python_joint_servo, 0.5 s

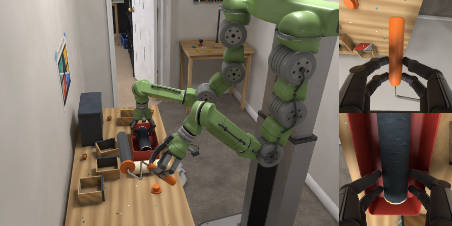R joints 25 -7 35 72 41 -124 25, 439 -372 57, -1 -3 -100, 99 -12 0, 52, tips 18 -34 147, 18 34 147, -18 34 146, -18 -35 147. L joints -5 -6 12 126 142 115 52, 519 160 240, 62 -5 -79, 9 100 0, 21, tips 18 19 146, 18 -18 146, -18 -18 146, -18 19 146. Torso joints 784. Base. Camera 763 1011 938, -28 -83 -48, -95 31 1
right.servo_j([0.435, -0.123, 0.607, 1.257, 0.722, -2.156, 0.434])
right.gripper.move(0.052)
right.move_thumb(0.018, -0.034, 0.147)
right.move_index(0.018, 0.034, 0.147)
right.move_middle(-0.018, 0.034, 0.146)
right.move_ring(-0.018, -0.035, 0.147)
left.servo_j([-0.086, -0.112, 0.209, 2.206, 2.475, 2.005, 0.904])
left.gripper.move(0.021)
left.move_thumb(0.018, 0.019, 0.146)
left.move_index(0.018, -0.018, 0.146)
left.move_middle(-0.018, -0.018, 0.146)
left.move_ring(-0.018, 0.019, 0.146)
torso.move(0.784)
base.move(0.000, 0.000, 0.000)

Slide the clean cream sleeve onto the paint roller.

right.servo_j([0.425, -0.220, 0.781, 1.315, 0.849, -2.333, 0.607])
right.gripper.move(0.062)
right.move_thumb(0.018, -0.039, 0.146)
right.move_index(0.018, 0.040, 0.147)
right.move_middle(-0.018, 0.039, 0.146)
right.move_ring(-0.018, -0.040, 0.147)
left.servo_j([-0.086, -0.114, 0.208, 2.210, 2.478, 2.000, 0.907])
left.gripper.move(0.006)
left.move_thumb(0.018, -0.004, 0.135)
left.move_index(0.019, 0.015, 0.130)
left.move_middle(-0.018, 0.018, 0.125)
left.move_ring(-0.017, -0.018, 0.125)
